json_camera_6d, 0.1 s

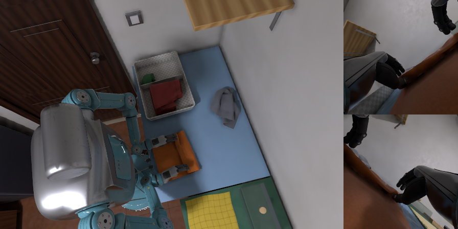R 72 305 1172, 80 -4 60, 51 -49 -71, 23, tips 16 28 124, 21 65 125, 4 66 125. L 12 151 1238, 80 -4 60, -51 48 71, 14, tips 15 -36 123, 21 -66 125, 4 -64 124. Base. Camera 2044, -7 -37 -93
{"right": {"position": [0.072, 0.305, 1.172], "rotation": [-0.318, -0.872, 0.371, 0.509, -0.487, -0.710], "gripper": 0.023, "thumb": [0.016, 0.028, 0.124], "index": [0.021, 0.065, 0.125], "middle": [0.004, 0.066, 0.125]}, "left": {"position": [0.012, 0.151, 1.238], "rotation": [0.320, 0.874, -0.365, -0.513, 0.484, 0.709], "gripper": 0.014, "thumb": [0.015, -0.036, 0.123], "index": [0.021, -0.066, 0.125], "middle": [0.004, -0.064, 0.124]}, "base": [0.000, 0.000, 0.000]}

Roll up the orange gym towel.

{"right": {"position": [0.072, 0.305, 1.171], "rotation": [-0.318, -0.873, 0.370, 0.515, -0.487, -0.705], "gripper": 0.024, "thumb": [0.015, 0.025, 0.124], "index": [0.021, 0.068, 0.125], "middle": [0.004, 0.068, 0.125]}, "left": {"position": [0.012, 0.151, 1.237], "rotation": [0.319, 0.873, -0.369, -0.518, 0.487, 0.703], "gripper": 0.017, "thumb": [0.015, -0.033, 0.124], "index": [0.021, -0.068, 0.125], "middle": [0.004, -0.065, 0.125]}, "base": [0.000, 0.000, 0.000]}
